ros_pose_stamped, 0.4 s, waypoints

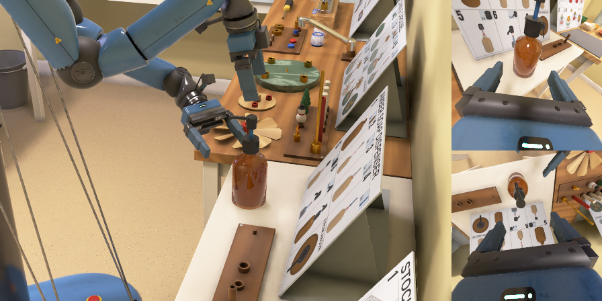R 552 -24 295, 22 9 -97, 7 99 11, 94. L 483 48 100, 61 -71 -34, -76 -65 0, 94. Base. Camera 627 -1214 831, -10 86 -51, 99 12 1
right_pose: {position: {x: 0.5515, y: -0.0240, z: 0.2950}, orientation: {x: 0.040, y: 0.992, z: 0.052, w: 0.111}}
right_gripper: {position: 0.0940}
left_pose: {position: {x: 0.4833, y: 0.0484, z: 0.1004}, orientation: {x: 0.745, y: -0.341, z: 0.522, w: 0.240}}
left_gripper: {position: 0.0940}
base: {forward: 0.0000, left: 0.0000, turn_left: 0.000}

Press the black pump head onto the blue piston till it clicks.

finished: true
